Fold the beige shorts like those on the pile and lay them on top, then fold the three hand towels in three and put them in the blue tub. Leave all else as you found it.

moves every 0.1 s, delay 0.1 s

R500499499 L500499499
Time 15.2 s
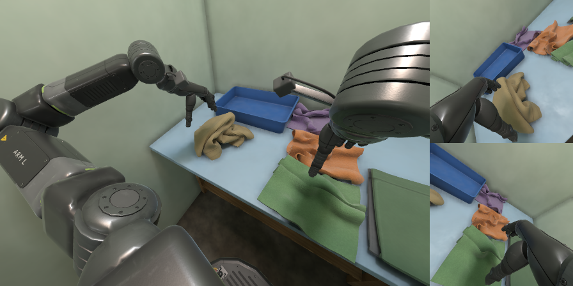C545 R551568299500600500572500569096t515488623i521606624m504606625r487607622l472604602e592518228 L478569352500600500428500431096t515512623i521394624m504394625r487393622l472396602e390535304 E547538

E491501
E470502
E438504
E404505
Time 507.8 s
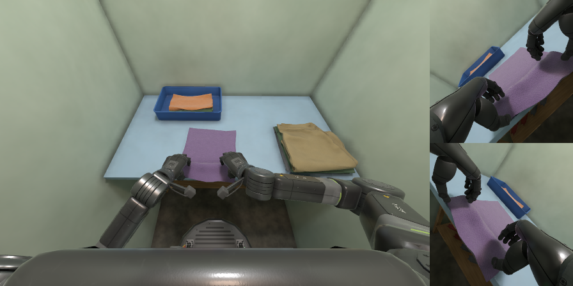C554 R511638315491598520459478589043t515518624i521575625m504576625r487576622l472578609e605601275 L467638313505598521478522405042t515481625i521425625m504425625r488424622l472422609e412627225 E500552

hold
Rt500499500i500502500m500502500r500501500l500502500 Lt501502500i500498500m500498500r500498500l500498500
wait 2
Rt500499500
L500499500
R501495501 L500495502
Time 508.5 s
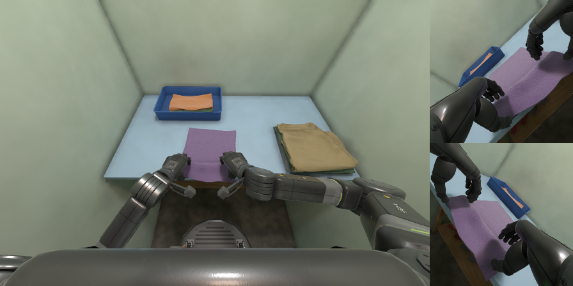C554 R511638315491598520459478589047t515516624i521578625m503578625r487578622l472581609e605600275 L467638313505598521478522405048t515484625i522422625m504422625r488421622l472419609e412627225 E500552

R502488503500501500500 L500488504
R505476508500504500500 L500476511
R507469512500506500500i500499500m501499500l500499500e498488515 L499469517i499501500m500501500l500501500
R507475519499507499500e497488516 L499475524499500501500t500499500
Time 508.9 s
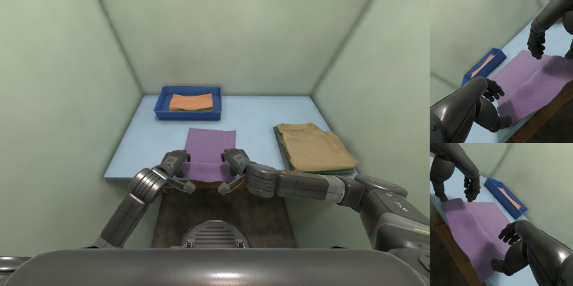C554 R513632317491597521462478590048t515516624i521578625m504578625r487578622l472581609e605599276 L468632316505598522478522405048t515485625i521422625m504422625r488421622l472419609e413628229 E500552

R507490524497507499500t500502500i500498500m500498500r500498500l500498500e496491513 L498490529497500501500t500498500i500502500m500502500r500502500l500502500
R507500530495507498500t500504500 L498500535495501501500t500495500i500502500
R507504534494507498500t500502500m500498500l500498500 L498504539494501502500t500498500i500502500m500502500r500502500
R506504535493506498500t500503500i500499500r500498500l500498500 L498504540493501502500t500496500i500502500r500503500l500502500
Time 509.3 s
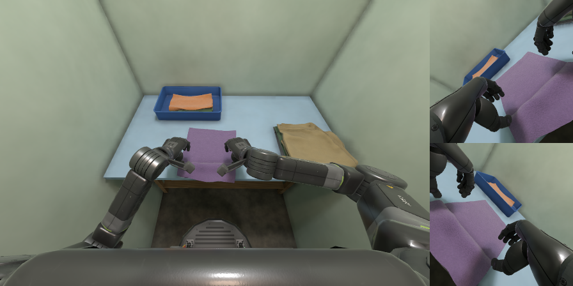C554 R516628326495598517471483594044t515518624i521576625m504577625r487577622l472579609e604595281 L467628327504599517477517404043t515482625i521424625m504424625r488423622l472421609e416628244 E500552

R504506533493506498500t501509499i500495500m500497500r500497500l500497500 L499506537493501501500t500492498i500505499m500503499r500503500l500503500
R503511529494505498500t500501500i500500501m500499500 L498511532494501501500t500499500i500501500m500501500
R502516525496504499500t500505499i500497500m500497499r500498500l500498500 L499516528496501501500t500495499i500503500m500502500r500502500l500502500
R502520520497503499500t499498500i500499500m500498500 L499521523497500501500t499503501i500500501
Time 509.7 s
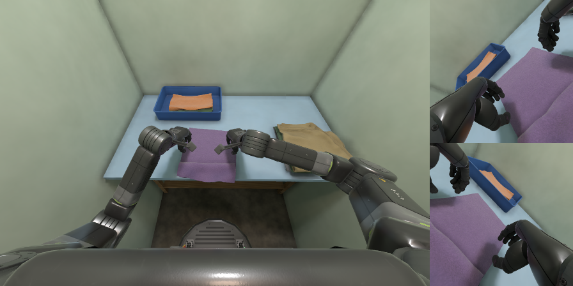C554 R518632338499600507478492597037t515522624i521574626m504574625r487574622l472576609e599594286 L466632341502600507476508403036t515477624i521427625m504426625r488426622l472424609e419625258 E500552

R501522515497503500500m500499500r500499500e493503503 L500522518498500501500t500498500i500501500l500501500
R500520510498502500500t500502500i500497500 L499519512498500501500t500502500m500501500
R500514507t500499500i500499500 L499514508t500501500
R500507503500501500500 L500507504
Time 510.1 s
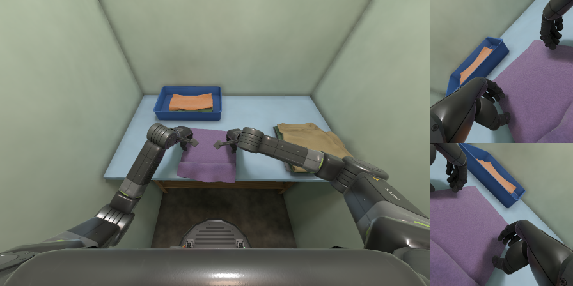C554 R518640344499600504481496598035t515523624i521572625m504573625r487573622l472575609e597595287 L466640348501600503475503403035t515477624i521428625m504427625r488427622l472425609e421624262 E500552

Ri500501500m500499500 L500502501
hold
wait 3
R501499500
hold
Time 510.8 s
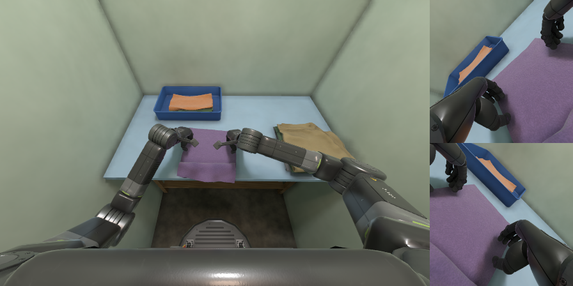C554 R518641345499600504482496598036t515521624i521572625m504572625r487573622l472575609e596596287 L466641349501600504476504403036t515478624i521428625m504427625r488427622l472425609e421624262 E500552

hold
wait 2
R499501498 L500501499
R499504498 L500504498
R499506498 L501505498500501500500
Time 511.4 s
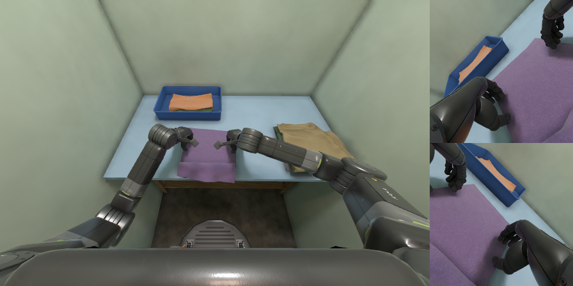C554 R518641345499600504482496598036t515521624i521572625m504572625r487573622l472575609e596596287 L466641349501600504476504403036t515478624i521428625m504427625r488427622l472425609e421624262 E500552

R500506498 L501505498
R499505498 L501505498
R499505498 L500506498
R499505498500499500500 L500505498
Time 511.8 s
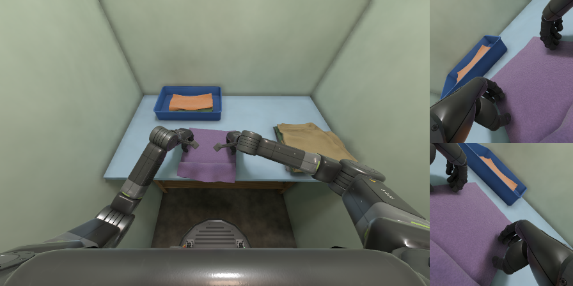C554 R518644344499600504482496598036t515521624i521572625m504572625r487573622l472575609e596597286 L466644348501600504475504403036t515478624i521428625m504427625r488427622l472425609e421625261 E500552

R499505498 L501505498
R500499500500500500500t501499501 L500499500
R500498500t501499501
hold
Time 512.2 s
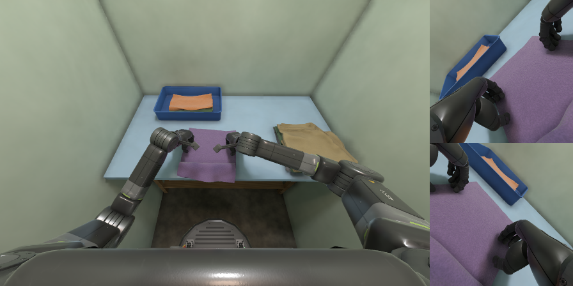C554 R518645345499600504481496598035t514522624i521572625m504572625r487573622l472575609e595598286 L466645348501600504475504403035t514477624i521428625m504427625r488427622l472425609e421625261 E500552

Lt501501500
hold
hold
R500500499t501502500i500497500m500498500r500497500l500497500 L500500499t500498500i500503500m500503500r500503500l500503500
R500501499t501506499r500494500l500493500 Lt500495500m500501500r500506500l500506500
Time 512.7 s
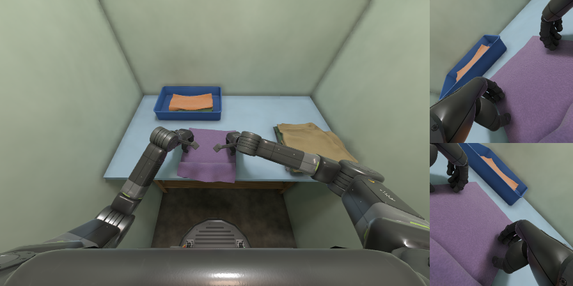C554 R518645344499600504481496598036t515522624i521572625m504572625r487573622l472575609e595598286 L466644348501600504475504403036t515479624i521428625m504427625r488427622l472425609e421625261 E500552

Rt501512498i500494499m500497499r500494500 L500501499t501486497i500507499m500503499
R500502500t501515497i500493499m500496499r500495500l500495500 Lt502479495i500510498m500505499r500505500l500505500
Rt501510498i500495499r500497500 L500502500t501484496i500508498r500503500l500503500
R500501500t500503500r500497500l500497500 Lt500495499i500504499r500503500l500503500
